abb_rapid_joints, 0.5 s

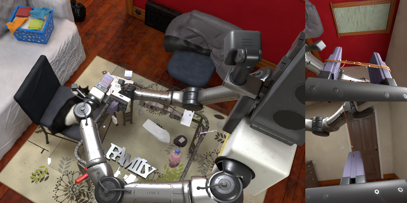R joints 37 -2 -22 52 -52 75 -101, 594 46 1333, 0 91 42, 100 0 1, 0. L joints 70 28 -72 75 -20 47 167, 623 7 1486, 0 -100 2, -26 2 97, 54. Torso joints 732. Base. Camera 192 546 2482, 19 -47 -86, -89 -46 6
T_ROB_R: MoveAbsJ [36.5,-2.4,-21.7,51.9,-52.2,74.8,-101.0], vmax, fine, tool0;
T_ROB_R: g_MoveTo 0.0;
T_ROB_L: MoveAbsJ [69.6,27.9,-72.4,74.5,-19.8,46.6,167.2], vmax, fine, tool0;
T_ROB_L: g_MoveTo 53.6;
Set_torso [732.1];
Set_base [0.0,0.0,0.0];

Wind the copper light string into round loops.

T_ROB_R: MoveAbsJ [40.3,-2.4,-23.3,46.1,-51.7,81.4,-101.2], vmax, fine, tool0;
T_ROB_L: MoveAbsJ [66.7,31.9,-70.7,83.5,-19.6,43.2,153.2], vmax, fine, tool0;
T_ROB_L: g_MoveTo 54.0;
Set_base [0.0,-0.1,0.0];
